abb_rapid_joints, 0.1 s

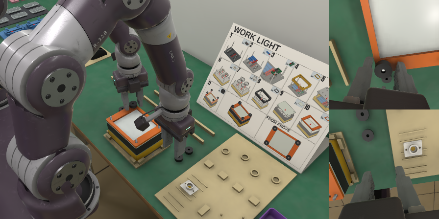R joints -5 11 36 112 1 21 4, 362 -161 921, 1 0 -100, 1 -100 0, 35. L joints -19 23 33 99 0 25 -90, 400 73 895, 0 0 -100, -95 32 0, 35. Torso joints 721. Base. Camera -6 -555 1543, 48 56 -67, 76 -65 0
T_ROB_R: MoveAbsJ [-5.2,10.9,35.6,112.1,0.6,21.0,4.0], vmax, fine, tool0;
T_ROB_R: g_MoveTo 34.5;
T_ROB_L: MoveAbsJ [-18.7,22.9,32.9,99.3,0.2,24.8,-90.4], vmax, fine, tool0;
T_ROB_L: g_MoveTo 34.6;
Set_torso [720.6];
Set_base [0.0,0.0,0.0];

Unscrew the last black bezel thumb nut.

T_ROB_L: MoveAbsJ [-18.8,22.5,33.3,99.7,0.0,23.9,-120.9], vmax, fine, tool0;
Set_base [0.2,0.1,0.0];
